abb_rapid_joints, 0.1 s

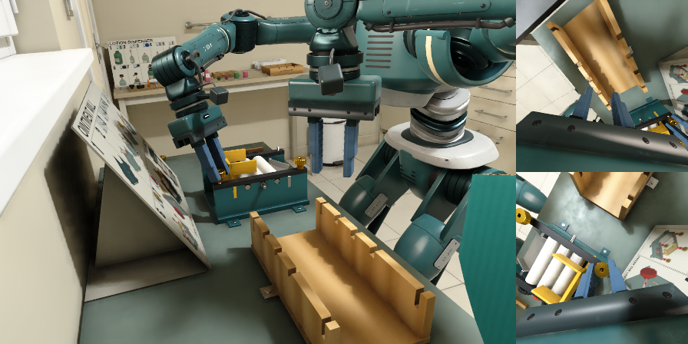R joints 93 -4 -103 52 -59 79 96, 492 96 105, -25 24 -94, 70 72 0, 23. L joints 129 72 -122 120 -78 89 90, 372 322 180, 0 0 -100, 72 -70 0, 33. Torso joints 301. Base. Camera 615 769 384, -26 -88 -38, -95 31 -6
T_ROB_R: MoveAbsJ [93.3,-4.2,-102.8,52.0,-58.9,79.2,95.9], vmax, fine, tool0;
T_ROB_R: g_MoveTo 23.3;
T_ROB_L: MoveAbsJ [129.2,71.8,-122.4,119.8,-77.5,89.0,90.2], vmax, fine, tool0;
T_ROB_L: g_MoveTo 33.4;
Set_torso [300.9];
Set_base [0.0,0.0,0.0];

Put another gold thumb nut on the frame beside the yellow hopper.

T_ROB_R: g_MoveTo 38.3;
Set_base [-0.1,0.0,0.0];
